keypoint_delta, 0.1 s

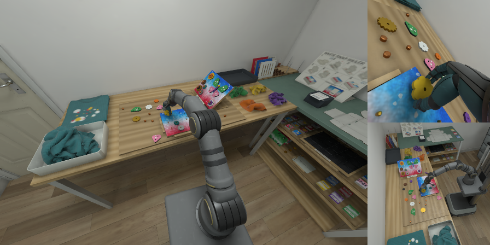R -110 560 641, 0 100 0, -55 0 83, 50, tips 12 6 105, 18 68 105, 3 68 105. Base. Camera 622, 0 72 69, 100 0 0

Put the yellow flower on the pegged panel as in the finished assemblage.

R500508500493501512509501487t501522498i499487498m500494499
